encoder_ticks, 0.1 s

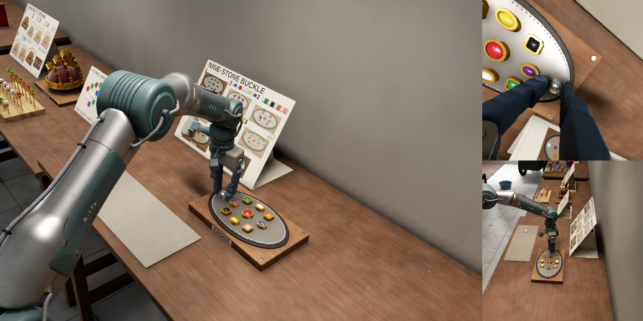R joints -11 53 67 1 59 5, 716 132 56, 1 2 -100, -8 100 2, 27. Torso joints 158. Base. Camera -77 -452 785, 71 46 -54, 58 -81 7
1928,2647,2812,2060,2724,2108,27,158,0,0,2048

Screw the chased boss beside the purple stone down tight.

1930,2643,2821,2063,2731,1786,27,158,0,0,2048
